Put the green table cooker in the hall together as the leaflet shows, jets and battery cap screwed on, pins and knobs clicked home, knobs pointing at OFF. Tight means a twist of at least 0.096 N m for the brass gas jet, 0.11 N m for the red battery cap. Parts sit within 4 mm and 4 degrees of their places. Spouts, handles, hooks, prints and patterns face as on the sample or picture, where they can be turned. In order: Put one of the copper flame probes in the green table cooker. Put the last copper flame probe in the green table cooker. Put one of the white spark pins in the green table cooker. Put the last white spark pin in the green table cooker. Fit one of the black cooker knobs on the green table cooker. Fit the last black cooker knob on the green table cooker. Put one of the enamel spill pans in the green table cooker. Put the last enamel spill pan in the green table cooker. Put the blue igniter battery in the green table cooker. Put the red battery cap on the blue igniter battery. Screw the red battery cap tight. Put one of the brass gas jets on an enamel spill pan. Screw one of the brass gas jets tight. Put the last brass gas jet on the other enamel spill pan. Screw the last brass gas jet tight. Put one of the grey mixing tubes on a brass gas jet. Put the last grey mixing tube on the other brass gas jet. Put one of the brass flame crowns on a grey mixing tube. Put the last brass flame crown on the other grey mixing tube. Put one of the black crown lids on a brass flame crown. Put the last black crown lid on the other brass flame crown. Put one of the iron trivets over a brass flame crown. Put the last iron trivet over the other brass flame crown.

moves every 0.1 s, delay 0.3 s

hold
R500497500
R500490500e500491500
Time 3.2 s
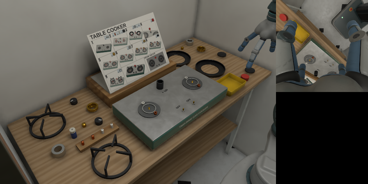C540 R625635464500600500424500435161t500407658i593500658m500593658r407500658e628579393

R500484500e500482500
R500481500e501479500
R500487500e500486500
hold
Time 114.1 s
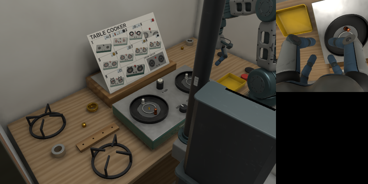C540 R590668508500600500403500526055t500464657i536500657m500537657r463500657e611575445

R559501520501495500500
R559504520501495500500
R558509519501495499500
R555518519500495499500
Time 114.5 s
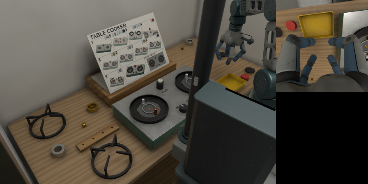C540 R615668517499600499402500518055t500464657i536500657m500537657r463500657e620577449

R550528517500496499500
R539540513501497500500
R526546509501498500500
R513540505501499499500
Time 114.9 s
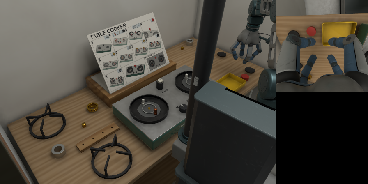C540 R639674524499600499401500511055t500464657i536500657m500537657r463500657e629582456

R505529502
R500515501
R499505500
hold
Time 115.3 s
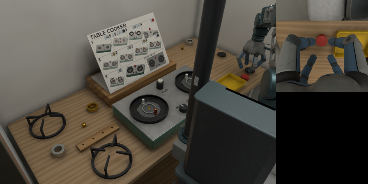C540 R649689527499600499400499508055t500464657i536500657m500537657r463500657e636591465

hold
hold
R500508500
R500517500
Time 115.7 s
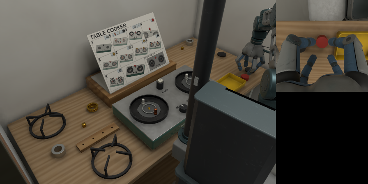C540 R649693528500600500400500508055t500464657i536500657m500537657r463500657e636592466

R500524500
R500526500
R500524500
R500519500
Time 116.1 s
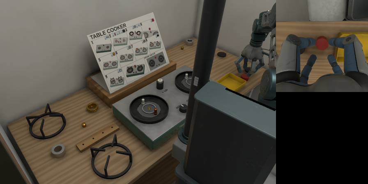C540 R649697528500600500400500508055t500464657i536500657m500537657r463500657e636593467

R500510500
hold
hold
hold
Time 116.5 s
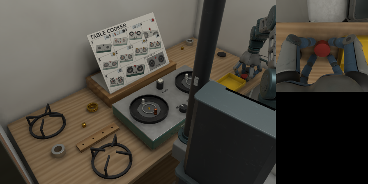C540 R649706528500600500400500508055t500464657i536500657m500537657r463500657e637597471

hold
Rt500510500i490500500m500490500r510500500
Rt500502499i497500499m500496499r503500499
Rt500502500i497500500m500497500r503500500
Rt500504501i496500501m500496501r504500501
Rt500503501i497500501m500497501r503500501
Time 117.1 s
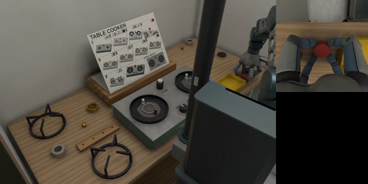C540 R649707528500600500400500508046t500468657i533500657m500533657r467500657e637598471

Rt500504500i496500500m500496500r504500500
Ri497500499m500497499r503500499
Rt500506497i491500496m500491496r509500496
Rt500509496i486500494m500485494r514500494
Rt500510496i485500494m500484494r516500494
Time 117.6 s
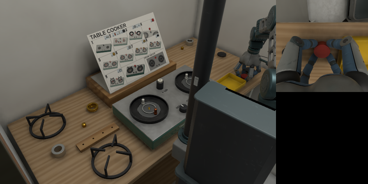C540 R649706528500600500400500508041t500470658i530500658m500531658r470500658e637598471

Rm500485494r515500494
R500499500
R500492500500499500500
R500480500500497500500
R499465499500493500500
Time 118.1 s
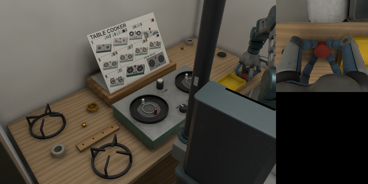C540 R649707528500600500400500508039t500472657i529500657m500529657r471500657e637598471

R497451499500489500500
R490442497500484500500e495479476
R481440494500480500500
R470446489499476500500
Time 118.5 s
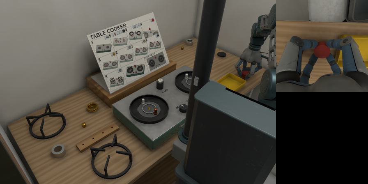C540 R649699528500600500400500503039t500472657i529500657m500529657r471500657e636594468

R458456485499474500500
R448469483499473500500
R442480481499473500500
R438490480499474501500
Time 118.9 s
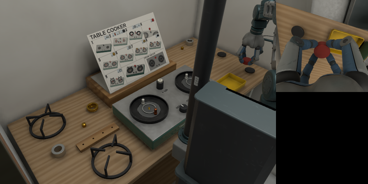C540 R642675525500600501403501476039t500472657i529500657m500529657r471500657e633585458

R437497479499476501500
R438499479500476500500
R438500479500476500500
R438500480499476501500
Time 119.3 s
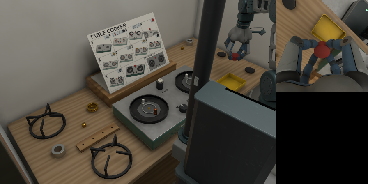C540 R618666518500600501419501442039t500472657i529500657m500529657r471500657e624579449

R438500479499477501500
R438500479500477500500
R438500479500476500500
R438500480499476500500
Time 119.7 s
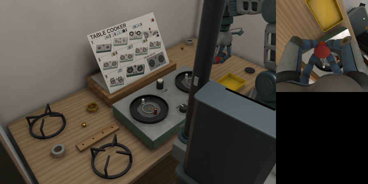C540 R592666509500600501443501418039t500472657i529500657m500529657r471500657e616576445

R438500480499476500500
R438500479500477501500
R438500479500476501500
R440499480500477501500
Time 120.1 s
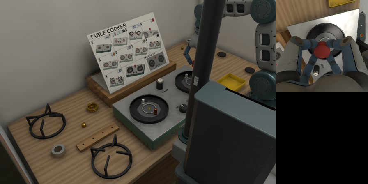C540 R566666501500600500475500403039t500472657i529500657m500529657r471500657e606576445

R441500481500478500500
R450500483500481500500
R462500487500485501500
R478500492500491501500
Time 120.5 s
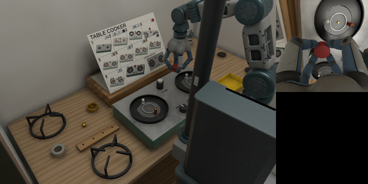C540 R541665492500600500509500400039t500472657i529500657m500529657r471500657e592578447

hold
R499500499
hold
hold
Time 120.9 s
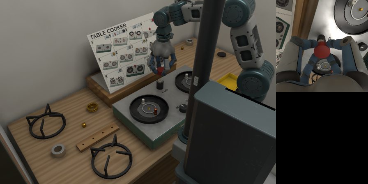C540 R524666487500600500530500405039t500472657i529500657m500529657r471500657e582580449

R500501500500496500500
R500503501500492500500
R500506501500488500500
R500508501500485500500
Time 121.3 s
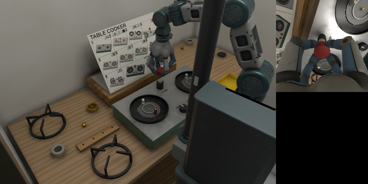C540 R524666487500600500531500405039t500472657i529500657m500529657r471500657e582580449

R500511500500483500500
R501514500500483500500
R501520500500489500500
R501524500
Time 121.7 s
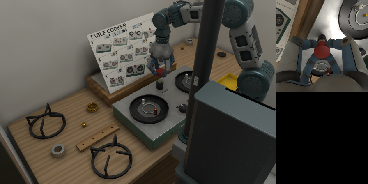C540 R524668487500600500545500411039t500472657i529500657m500529657r471500657e581580449

R500520500
R500513500
R500506500
hold
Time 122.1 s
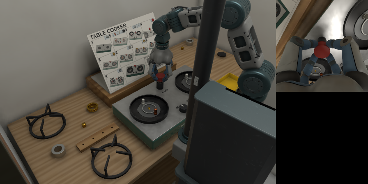C540 R524676487500600500559500420039t500472657i529500657m500529657r471500657e579582451

R501501501500499500500
hold
hold
hold
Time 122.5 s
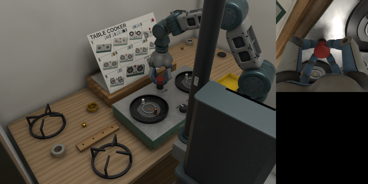C540 R524679487500600500559500419039t500472657i528500657m500529657r471500657e578583451

R500501501500525500500
R501501500500549500500t500508497m500484493
R501501500500560500500
R501501500500561500500
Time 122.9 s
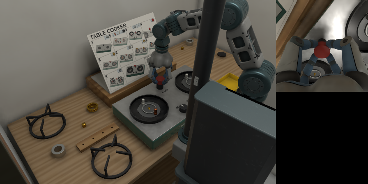C540 R524679487500600500560500420039t500472657i528500657m500529657r471500657e578583451

R500501500500562500500e500502500
R500501500500562500500
R500501500500562500500
R500501500500562500500
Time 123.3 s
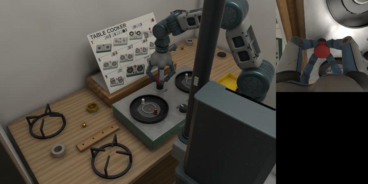C540 R524679487500600500489500401039t500472657i528500657m500529657r471500657e578582451

R500501500500561500500
R500501500500561500500
R500501500499561500500
R500501500499561500500
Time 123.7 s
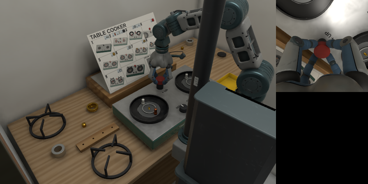C540 R524679487500600500416500445038t500471657i529500657m500529657r471500657e578582451

R500501500500561500500
R500501500500561500500
R500501500500561500500
R500501501500561500500
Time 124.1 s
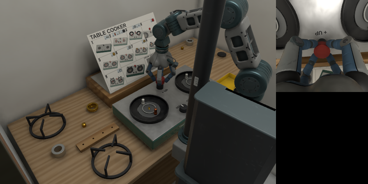C540 R524679487500600500404500528038t500471657i529500657m500529657r471500657e577582451

R500501501500561500500
R500501501500562500500
R500501501500562500500
R500501501500561500500e501501501
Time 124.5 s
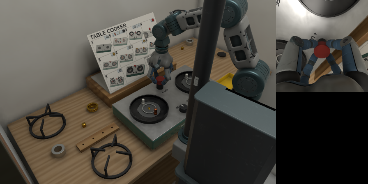C540 R523679487500600500460500591039t500471657i529500657m500529657r471500657e577581451

R500501501500561501500
R500501501500561501500
R500501501500561500500
R500501501500561500500
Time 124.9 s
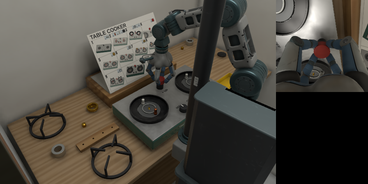C540 R523679487500600500544500590038t500471657i528500657m500529657r471500657e576580451

R500501501500561500500
R500501501500557500500
R500501501500537500500
hold
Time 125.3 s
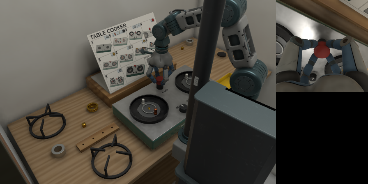C540 R523679487500600500597500524039t500471657i528500657m500529657r471500657e576580451

hold
R500501501500500500500
hold
hold
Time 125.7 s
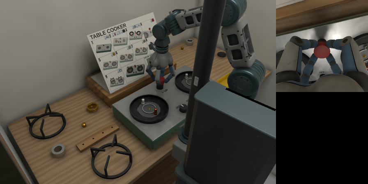C540 R524679487500600500595500470039t500471657i528500657m500529657r471500657e575579451

R500500500
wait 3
R500500500500502500500t500505499i491500497m500491497r509500497
R500501500500503500500t500501500i498500500m500498500r502500500
R500501500500501500500t500498500i502500500m500502500r498500500
R500501500500494500500t500496500i504500500m500504500r496500500
R500501500500473500500t500496499i504500499m500504499r496500499
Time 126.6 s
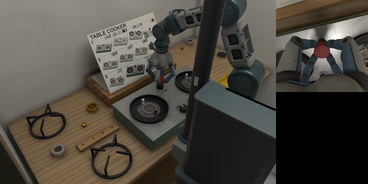C540 R524679487500600500595500469039t500471657i529500657m500529657r471500657e575579450

R501500500500452500500t500497500i503500500
R501500500500442500500i502500500m500502500r498500500
R500500500500440500500t500499500i502500500
R500500500500439500500t500499500
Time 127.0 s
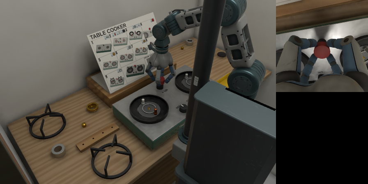C540 R523680487500600500598500483046t500468657i532500657m500533657r467500657e575579451

R500500500500439500500t500499500i502500500m500501500r499500500
R500500500500439500500
R500500500500439500500
R500499500500439500500
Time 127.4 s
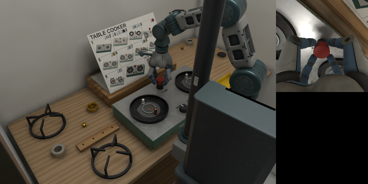C540 R524680487500600500585500553049t500466657i534500657m500534657r466500657e576580451

R500499500500439500500
R500500500500439500500
R500501500500439500500
R500500500500440500500
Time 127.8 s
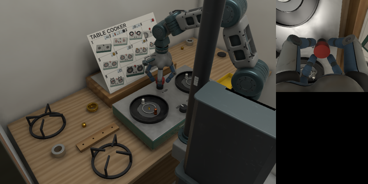C540 R524680487500600500502500600051t500465657i535500657m500535657r465500657e576581451

R500500500500440500500
R500500500500439500500
R500500499500439500500
R501500500500439500500
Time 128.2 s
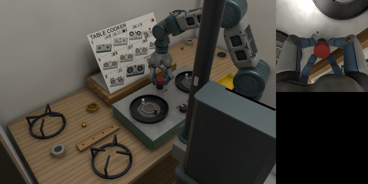C540 R524680487500600500425500566051t500465657i536500657m500535657r465500657e577581451

R501500500500439500500
R500500500500439500500
R499500499501439500500
R500499500501440500500
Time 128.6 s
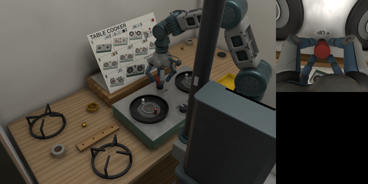C540 R524680487500600500401500484051t500465657i536500657m500535657r465500657e577582451

R500499500500440500500
R500500500500439500500
R500500500500439500500
R500500500501439500500
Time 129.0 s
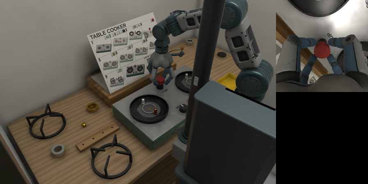C540 R524680487500600500449500414051t500465657i536500657m500535657r465500657e578582451

R500500500500443500500
R500500500500464500500
R501500500500486500500
hold
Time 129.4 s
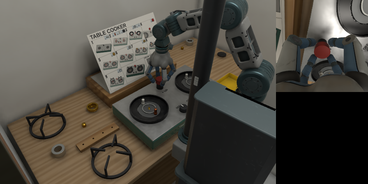C540 R524680487500600500533500406051t500465657i536500657m500535657r465500657e578583451

hold
hold
Rt500504500i491500500m500496500r504500500
hold
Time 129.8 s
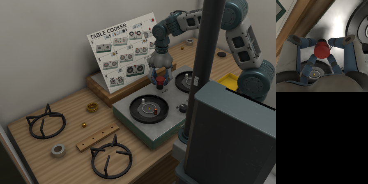C540 R524680487500600500561500421051t500465657i536500657m500535657r465500657e578583451

Ri496500500
Rt500504500i496500500m500496500r504500500
Ri501500500m500496500r504500500
Rt500504500r499500500
Rt500501500i495500499m500497499r504500499
Rt500505498i488500496m500490496r510500496
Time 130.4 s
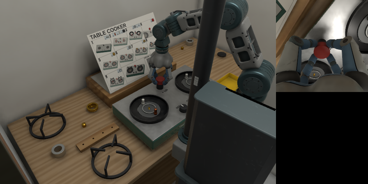C540 R524680487500600500561500421042t500470657i529500657m500531657r469500657e578583451

Rt500509496i483500493m500484493r517500493
Rt500510495i484500493m500484493
R500500500500513500500t500509496
R500500500500536500500
R500500500500554500500e501501500
R500500500500560500500
R500500500500561500500
